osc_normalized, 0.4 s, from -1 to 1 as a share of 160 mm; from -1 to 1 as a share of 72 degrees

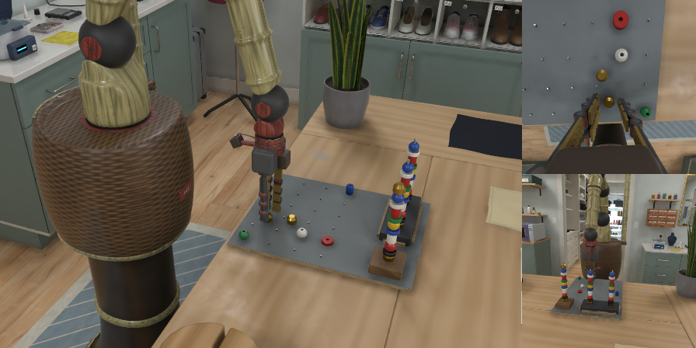R 432 -17 50, -1 0 -100, -1 -100 0, 37. Base. Camera 800 -1042 833, -30 79 -53, 94 35 0

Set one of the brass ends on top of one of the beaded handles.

[-0.001, 0.000, -0.055, 0.002, -0.001, 0.000, 0.68, 0.000, 0.000, 0.000]
